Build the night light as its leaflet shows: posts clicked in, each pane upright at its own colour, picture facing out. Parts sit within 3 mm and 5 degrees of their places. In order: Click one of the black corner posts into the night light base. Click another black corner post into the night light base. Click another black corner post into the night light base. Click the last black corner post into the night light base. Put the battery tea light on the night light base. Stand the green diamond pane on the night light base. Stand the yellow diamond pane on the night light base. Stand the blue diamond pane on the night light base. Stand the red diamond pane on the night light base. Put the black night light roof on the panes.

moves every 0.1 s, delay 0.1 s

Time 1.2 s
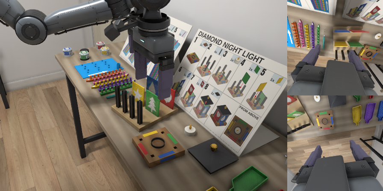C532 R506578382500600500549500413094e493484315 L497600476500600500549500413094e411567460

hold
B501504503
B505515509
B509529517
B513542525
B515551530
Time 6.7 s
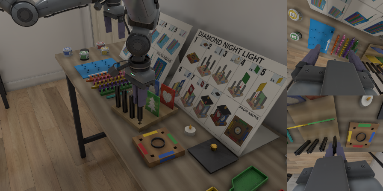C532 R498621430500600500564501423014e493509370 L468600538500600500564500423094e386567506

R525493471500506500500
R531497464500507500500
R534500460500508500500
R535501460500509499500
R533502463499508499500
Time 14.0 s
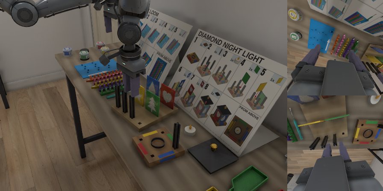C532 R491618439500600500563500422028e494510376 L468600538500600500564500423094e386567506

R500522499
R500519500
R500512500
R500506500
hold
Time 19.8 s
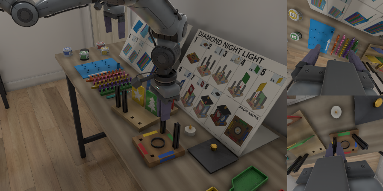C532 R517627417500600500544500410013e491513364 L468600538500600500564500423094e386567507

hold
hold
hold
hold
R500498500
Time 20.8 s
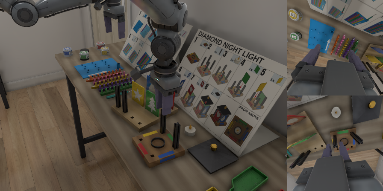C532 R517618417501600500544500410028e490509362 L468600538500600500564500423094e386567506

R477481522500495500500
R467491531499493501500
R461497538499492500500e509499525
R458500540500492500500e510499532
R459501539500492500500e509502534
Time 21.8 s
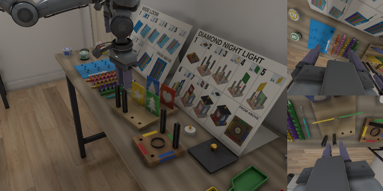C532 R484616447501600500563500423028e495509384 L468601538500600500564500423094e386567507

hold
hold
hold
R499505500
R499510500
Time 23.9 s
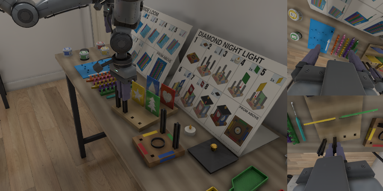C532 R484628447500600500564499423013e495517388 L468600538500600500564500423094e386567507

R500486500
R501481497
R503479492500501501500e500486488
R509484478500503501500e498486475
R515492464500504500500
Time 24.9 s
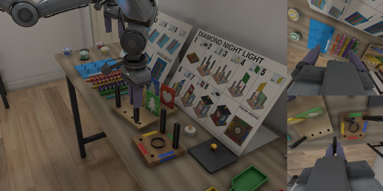C532 R496617417500600500554500416013e489509358 L468600538500600500564500423094e386567506

R522502447500506500500e479494464
R520503452500506500500e480497470
R516504460500505500500
R510507474
R505509487499501499500
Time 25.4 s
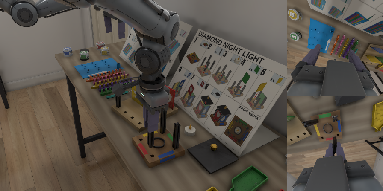C532 R507619392499600500545500411013e478508340 L468600537500600500564500423094e386567506

R502507496
R501504500
hold
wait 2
R500501501
R500503501
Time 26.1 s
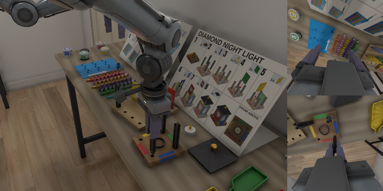C532 R508622390500600499545499411013e478508339 L468600538500600500564500423094e386566506

R499505501
R499505501
R500505500
R501505500
R500505500501500500500
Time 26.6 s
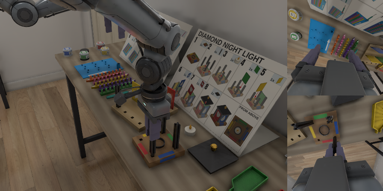C532 R508624390500600499545499411013e479509341 L468600538500600500564500423094e386566506

R500506500
R500505500
hold
hold
R499504501
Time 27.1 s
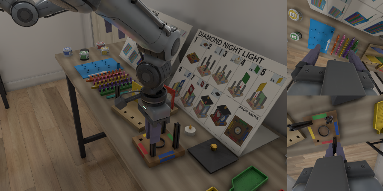C532 R508626390500600500545500411013e479509341 L468600538500600500564500423094e386566506

R499508501
R498510501500500501500
R497513500
hold
hold
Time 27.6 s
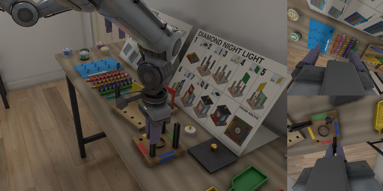C532 R508627390499600500545500410013e480510342 L469600537500600500564500423094e386566506

R497506501
R498501501
R499500501
hold
hold
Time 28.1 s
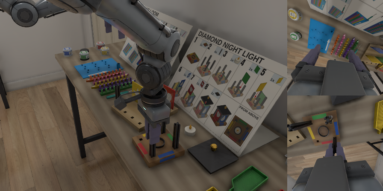C532 R508627390500600500544500410013e479510341 L468601537500600500564500423094e386567507

hold
R500501501500500500515
hold
hold
hold
hold
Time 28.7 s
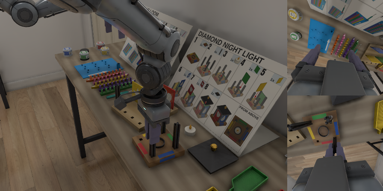C532 R508627390500600500544500410013e479510341 L468600537500600500564500423094e386566506

R500500499
R500498499
R500492500
R500484500
R500474500
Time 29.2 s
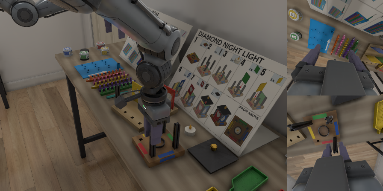C532 R508626391500600500544500410028e479509341 L468600538500600500564500423094e386566506

R499468502
R496475511500499500500
R490486522500498500500
R483493537499496501500
R478496548499495501500
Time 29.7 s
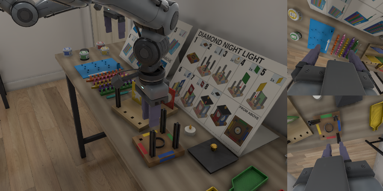C532 R505613395500600500546500411028e477507338 L468600537500600500564500423094e386567506

R476498554500495500500
R476500554501495500500
R476500554500494500500
R475500554500494500500e521502551
R475502554500495500500
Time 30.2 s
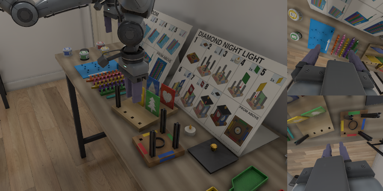C532 R492611424500600499555499416028e489509359 L468600537500600500564500423094e386566507

R476503552500495500500
R478506549501495501500
R480510544501496501500
R487511530500497500500e501507536
R493511516e500504520
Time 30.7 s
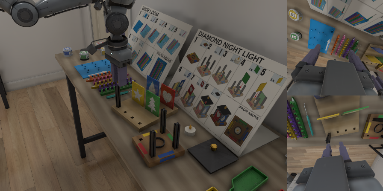C532 R479614452499600500562500422028e495513388 L468600538500600500564500423094e386567507

R498506506
R499502500
hold
hold
R501504500501499500500
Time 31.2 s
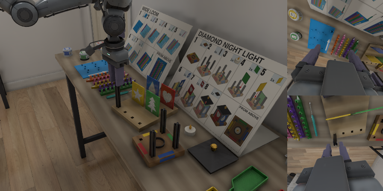C532 R477617456500600499563500422028e495514394 L468600538500600500564500423094e386566506

R501510500
R500518499
R500522500
R500519500
R500513500
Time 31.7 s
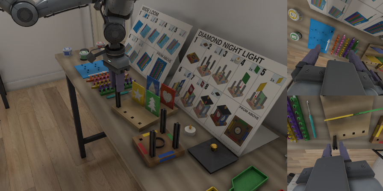C532 R477624456499600500564500423028e494518394 L468600538500600500564500423094e386566506

R500506500
hold
hold
R500500500500500500472
hold
hold
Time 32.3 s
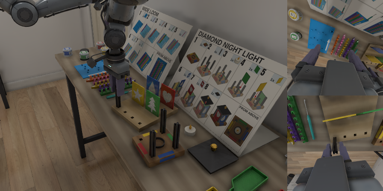C532 R477628456500600500564500423028e494520395 L468600538500600500564500423094e386566506

hold
hold
hold
R500496500
R500488500
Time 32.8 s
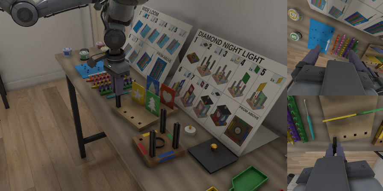C532 R477628456500600500564500423013e494520395 L468600538500600500564500423094e386566506

R501482498
R503478494500501500500e502486492
R508481483500503500500e502484481
R515489468500505500500
R520495454499506500500
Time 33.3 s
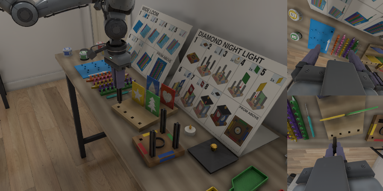C532 R480618451500600501561500421013e495514390 L468600538500600500564500423094e386566506

R523497448500507500500
R524499446500508500500
R524501445500508500500
R523503449500507500500e483492456
R521504453499507500500
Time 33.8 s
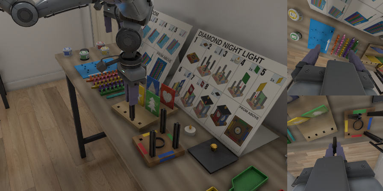C532 R493617421500600500550501413013e489511360 L468600538500600500564500423094e386567506

R516506465499505500500
R509509480500503500500
R504508492
R501505498
R500503500
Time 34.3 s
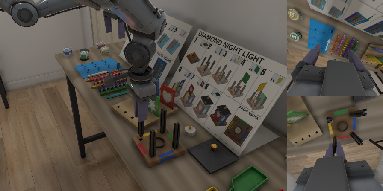C532 R499621408500600500544500410013e484510349 L468600538500600500564500423094e386567506

hold
hold
hold
R501501501
R501503501
R500504501
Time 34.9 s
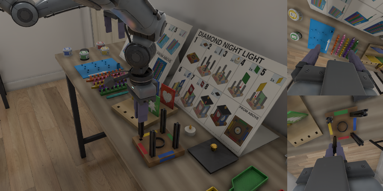C532 R500622408500600500544500410013e484511349 L468600538500600500564500423094e386567506

R499505500
R499505499
R500505499
R501506500
R500506501
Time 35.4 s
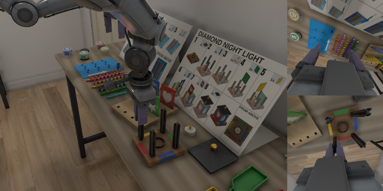C532 R499625408500600500544500410013e485512350 L468600538500600500564500423094e386567506

R500504500
hold
R500500500
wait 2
R499504500
R499508500500500499500
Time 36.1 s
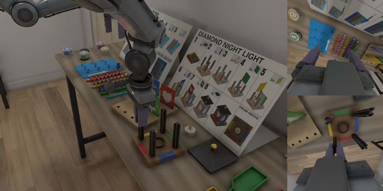C532 R499626408500600500544500410013e485512351 L468600538500600500564500423094e386567506

R498510500
R497513499
R497513499
R498512499
R498507500
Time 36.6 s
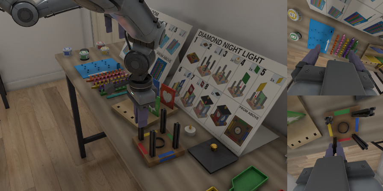C532 R499627408500600500544500410013e485513351 L469600537500600500564500423094e386566506

R499502500
R500501500
hold
hold
hold
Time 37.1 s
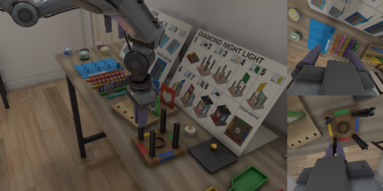C532 R499627408500600500544500410013e485513351 L468600538500600500564500423094e386567507

R500501500500500500540
R500501500500500500540
R500501500500500500540
R500501500500500500540
R500501500500500500540
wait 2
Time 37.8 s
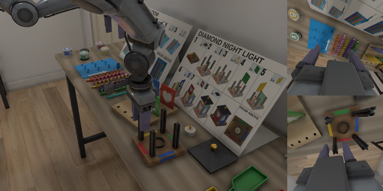C532 R499627408500600500544500410051e485513351 L468600538500600500564500423094e386567507

hold
R500498500
R500493500
R502488501500499500500
R511482503500492500500
